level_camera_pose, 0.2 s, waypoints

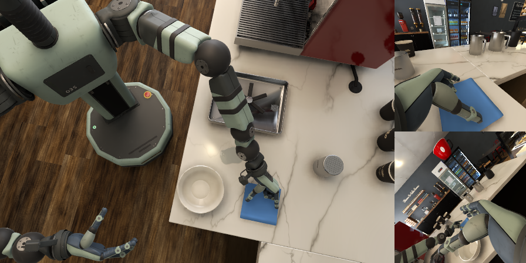R -180 681 -73, 74 -5 67, 66 19 -73, 81, tips 13 -10 103, 18 89 104, 3 90 105, -11 90 102. L 215 941 -23, -17 68 -72, -97 1 23, 58, tips 13 10 104, 13 -86 105, 5 -37 62, -8 -34 56. Camera 978, 0 98 22, 100 0 0
R455670232574495567566519427081t500500500i500500500m500500500r500500500 L554735244483568428403501523058t500500500i500500500m500500500r500500500

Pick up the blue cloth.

L554740244483568428403501523057t500499501i500499500
